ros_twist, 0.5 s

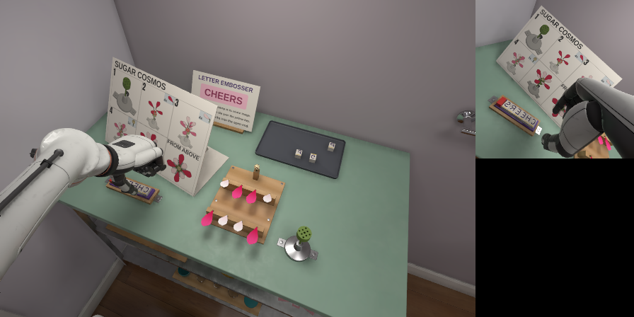R 494 216 1012, 1 1 -100, 100 2 1, 32, tips 21 30 177, 21 104 178, 8 62 105, -14 57 94, -30 56 85. Base. Camera 194 -188 1634, 58 23 -78, 37 -93 0

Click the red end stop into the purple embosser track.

twist: {linear: {x: -0.002, y: -0.020, z: 0.001}, angular: {x: 0.00, y: 0.00, z: 0.00}}
gripper: {position: 0.032}
thumb: {thumb_x: 0.000, thumb_y: 0.000, thumb_z: 0.000}
index: {index_x: 0.000, index_y: 0.000, index_z: 0.000}
middle: {middle_x: 0.000, middle_y: 0.000, middle_z: 0.000}
ring: {ring_x: 0.000, ring_y: 0.000, ring_z: 0.000}
little: {little_x: 0.000, little_y: 0.000, little_z: 0.000}
cmd_vel: {linear: {x: 0.000, y: 0.000}, angular: {z: 0.000}}
